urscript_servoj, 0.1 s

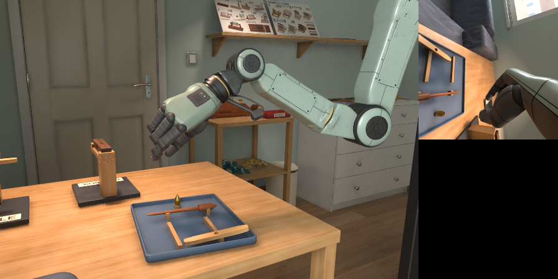R joints -6 8 113 10 -67 -61, 664 77 947, 54 -31 -78, 57 82 7, 16, tips 20 32 149, 21 80 150, 8 52 89, -14 49 80. Torso joints 671. Base. Camera 641 797 1124, -10 -97 -20, -99 10 0
servoj([-0.0981, 0.1314, 1.9778, 0.1786, -1.1745, -1.0621])
rq_move(220)
set_thumb([0.020, 0.032, 0.149])
set_index([0.021, 0.080, 0.150])
set_middle([0.008, 0.052, 0.089])
set_ring([-0.014, 0.049, 0.080])
set_torso([0.671])
set_base([0.000, 0.000, 0.0000])

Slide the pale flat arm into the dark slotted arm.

servoj([-0.1099, 0.0483, 2.0393, 0.3263, -1.1880, -1.2163])
rq_move(221)
set_thumb([0.020, 0.032, 0.148])
set_base([0.000, 0.000, -0.0001])
